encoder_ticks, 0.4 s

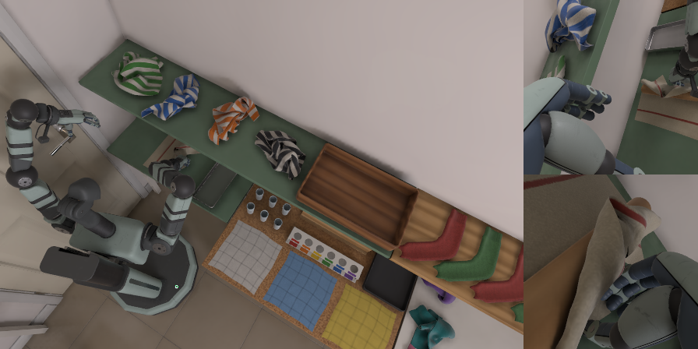R joints 147 18 46 123 58 0 19, 477 -141 13, 1 1 -100, 96 -27 1, 22, tips 12 22 104, 18 57 105, 3 56 105, -10 57 102. L joints 170 13 38 43 -45 -103 22, 346 104 462, 6 5 -100, -66 76 0, 81, tips 13 10 103, 18 -89 104, 3 -90 105, -11 -90 102. Torso joints 438. Base. Camera -144 -602 1431, 42 3 -91, 19 -98 6
3724,2254,2572,3446,2704,2053,2269,22,12,22,104,18,57,105,3,56,105,-10,57,102,3985,2201,2483,2538,1531,871,2303,81,13,10,103,18,-89,104,3,-90,105,-11,-90,102,438,0,0,2048

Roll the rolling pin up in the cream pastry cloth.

3727,2255,2571,3446,2703,2049,2267,22,13,22,105,18,57,105,3,57,105,-10,58,102,3985,2201,2484,2537,1532,870,2302,81,13,10,103,18,-89,104,3,-90,105,-11,-90,102,437,0,0,2048
